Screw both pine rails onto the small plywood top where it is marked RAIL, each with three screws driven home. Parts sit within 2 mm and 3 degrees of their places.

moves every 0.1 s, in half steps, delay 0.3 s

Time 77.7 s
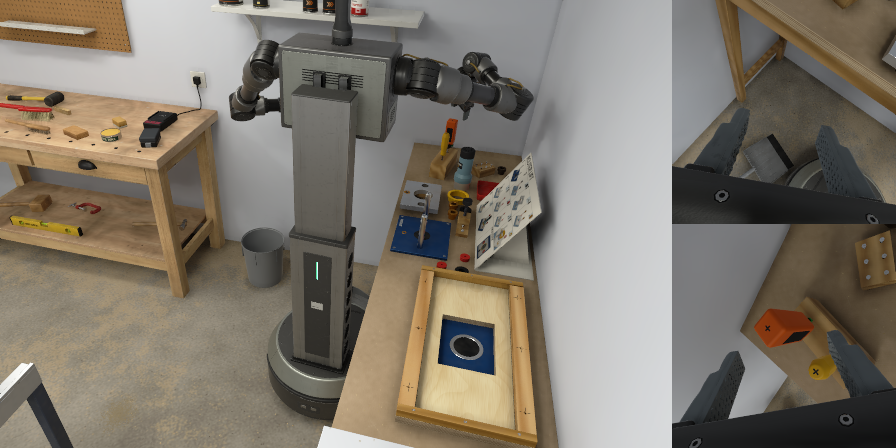C534 R632693748516583554545542421075e655646663 L520733744569571514521500402060e408685728

R491486496481570517500e459404569
R490484492483570514500e453412564
R488482491484572512500e450422559
R485486489488572509500e450436551
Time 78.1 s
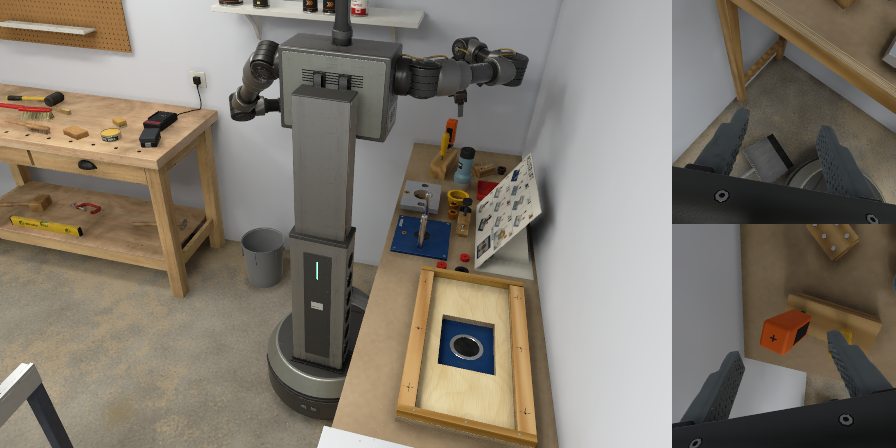C534 R632691751521591537504536407075e651623679 L520733744569571514521500402060e408686728

R483486490490572509500e449442547
R484490491492572508500e452450540
R485492495494572508500e453456536
R486500501496572509500e454460531
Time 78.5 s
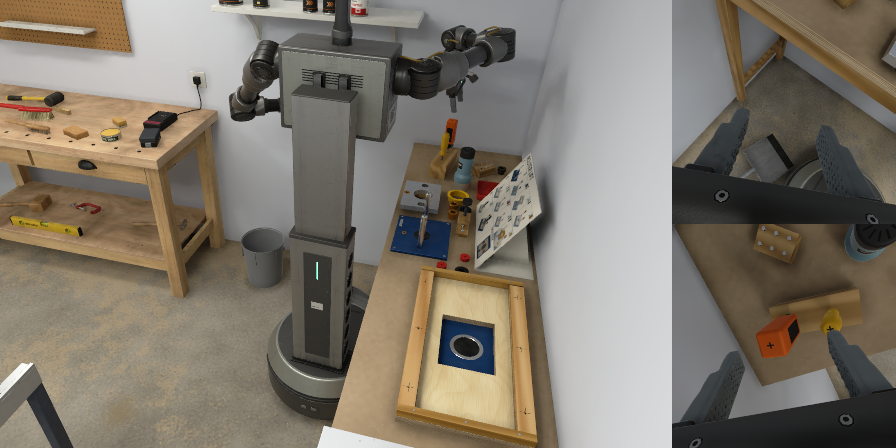C534 R630688749524596513450524416075e642608691 L520733744569571514521500402060e408686728

R490504509500572508500e459470528
R494512518504572509500e470492523
R498522527507570511500
R507536539511570512500
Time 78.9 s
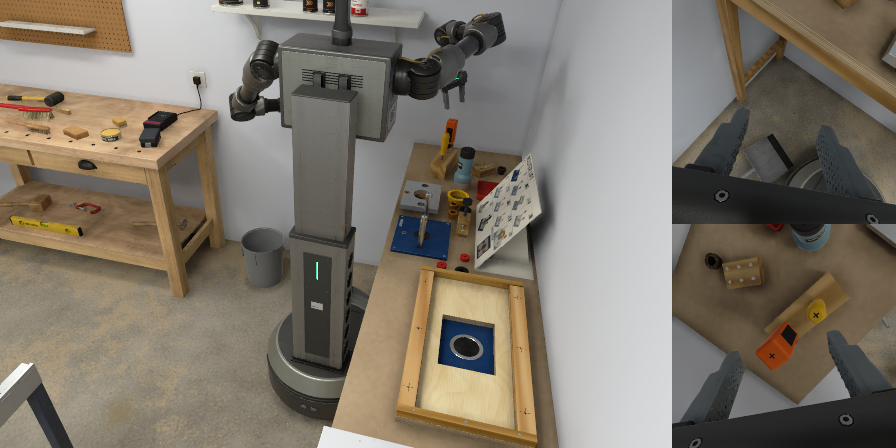C534 R627687748521598497415516450075e632598698 L520733744569571514521500402060e408686728

R517548554514568515500
R519552557516560515500
R520546553513548513500
R512530536510530508500
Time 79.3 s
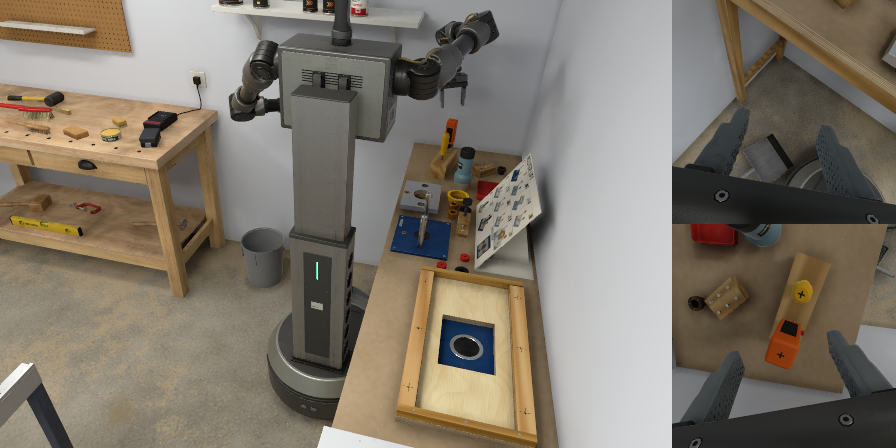C534 R626690754511599493401511498075e628601702 L519733744569571514521500402060e408686728

R506514517505514503500
hold
hold
hold
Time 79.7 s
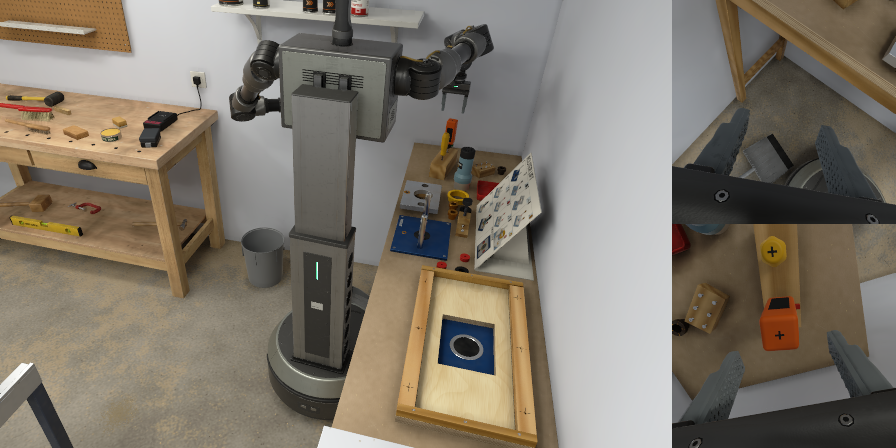C534 R630700764500600499405501532075e626612706 L520733744569571514521500402060e408686728

R503518497500510500500
R507540496500520500500
R507556494500518500500
R503558497
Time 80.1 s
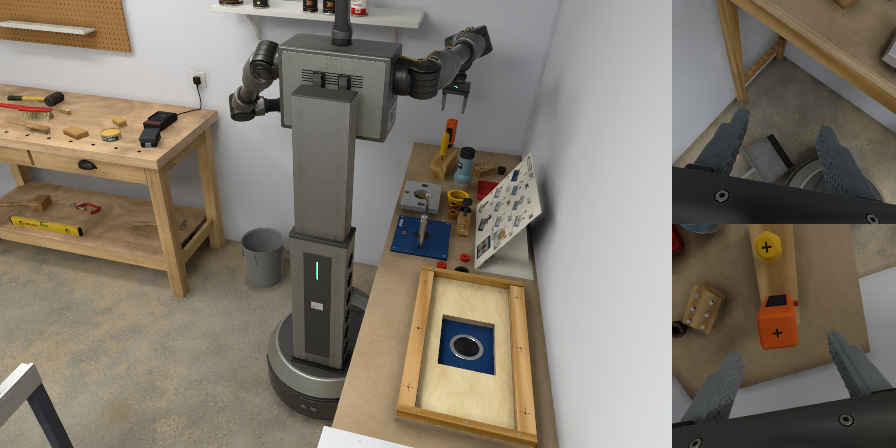C534 R630700764500600500406500534075e626612706 L519733744569571514521500402060e408686728

R502558500
R500558500502502500500
R500560500e493534506
R498558500500500500500
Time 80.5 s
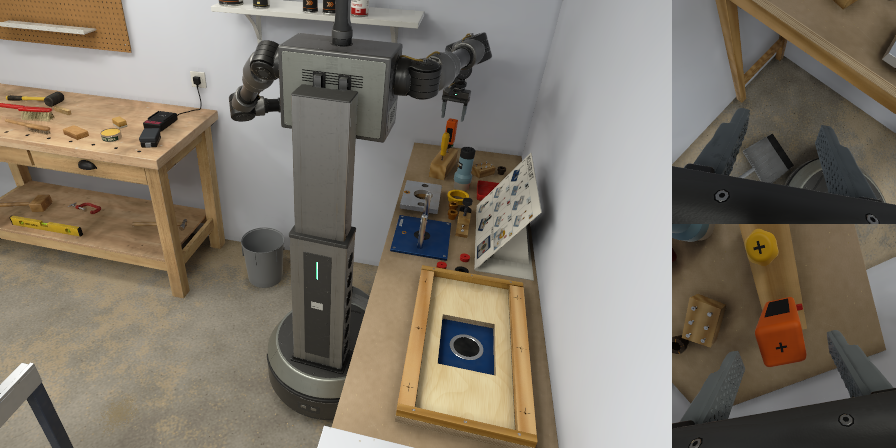C534 R631708764500600500410500543075e626619706 L520733744569571514521500402060e408686728

R498554500
R500548500
R500530500
R500512500
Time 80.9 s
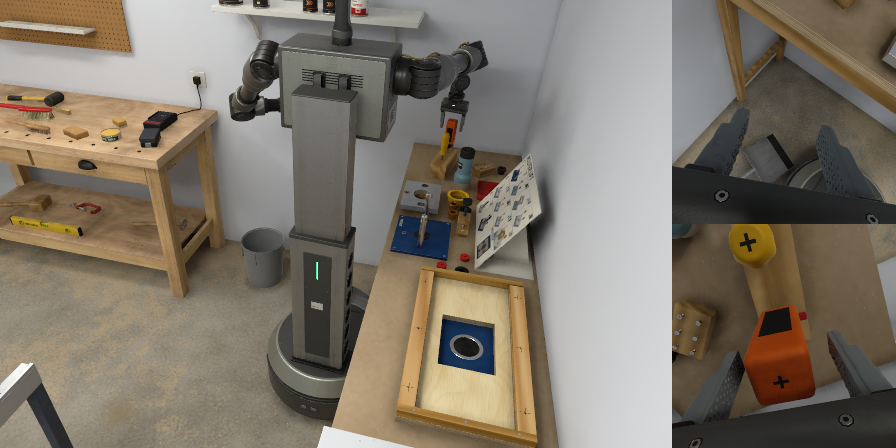C534 R631721764500600500410500544075e624626708 L520733744569571514521500402060e408685727

hold
R500498498500500500460
R500498500500500500460
R500498500500500500460
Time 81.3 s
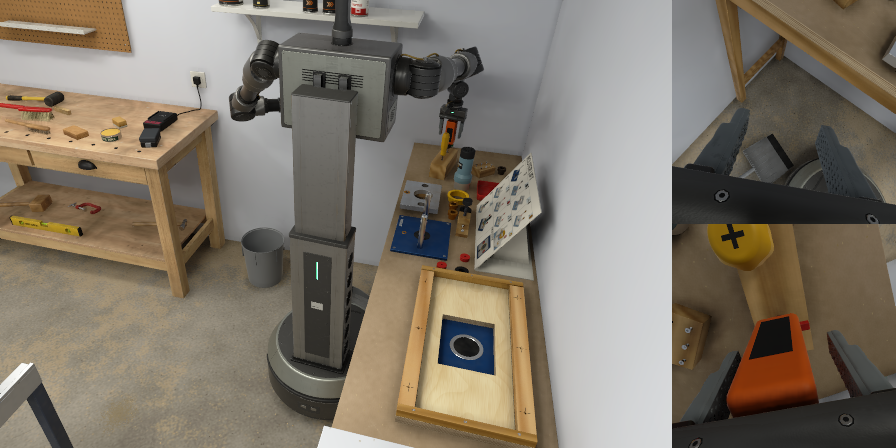C534 R631728764500600500410500543075e622631709 L520733744569571514521500402060e408686727

R500500500500500500460
R498500500500500500460
R496500501500500500490
R498500500500500502490
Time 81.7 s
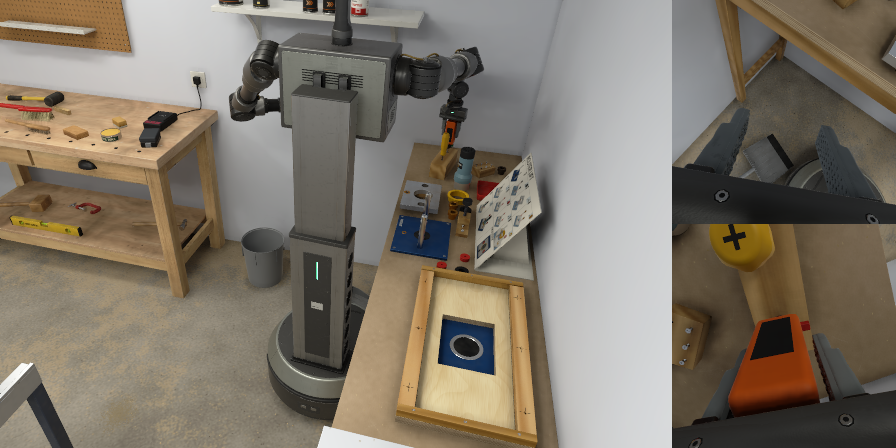C534 R631728764500600500410500543051e622631708 L520733744569571514521500402060e408686727

R500500500500500502490
hold
R498500500
hold
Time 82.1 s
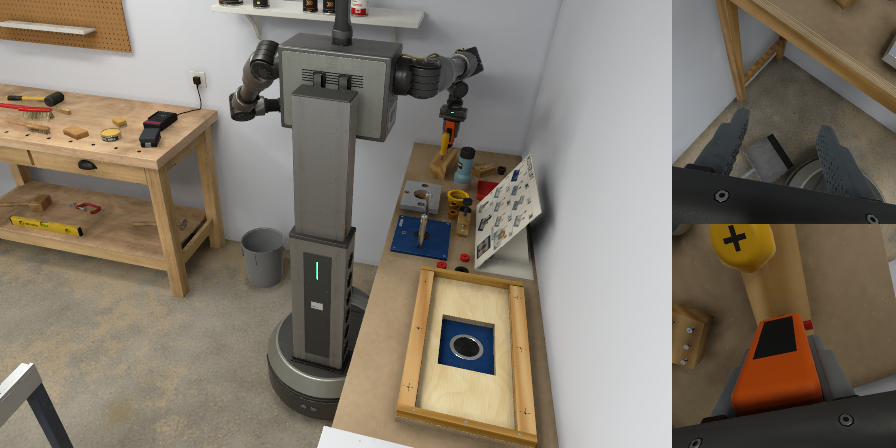C534 R631728764501600500410501544042e622631709 L520733744569571514521500402060e408686727

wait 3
R498476500 L496478519500488500500
R498450500 L493452539500472500500
R500430500 L489424560500458500500
R500426498 L487414569500450500500
